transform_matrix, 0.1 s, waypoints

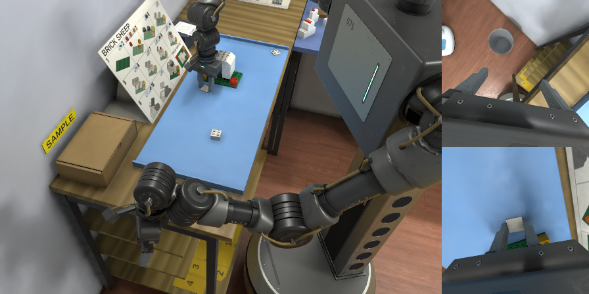R 386 -488 24, 0 0 -100, 77 -64 0, 31. L 642 162 112, 25 1 -97, 1 -100 0, 110. Base. Camera 562 614 927, -14 -65 -75, -98 18 3
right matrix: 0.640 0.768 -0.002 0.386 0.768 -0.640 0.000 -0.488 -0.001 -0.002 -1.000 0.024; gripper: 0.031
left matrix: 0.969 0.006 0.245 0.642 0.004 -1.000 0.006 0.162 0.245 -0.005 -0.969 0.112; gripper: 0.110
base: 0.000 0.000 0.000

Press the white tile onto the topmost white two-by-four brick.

right matrix: 0.645 0.764 0.000 0.387 0.764 -0.645 0.001 -0.488 0.001 0.000 -1.000 0.025; gripper: 0.000
left matrix: 0.970 0.006 0.244 0.643 0.005 -1.000 0.003 0.162 0.244 -0.002 -0.970 0.112
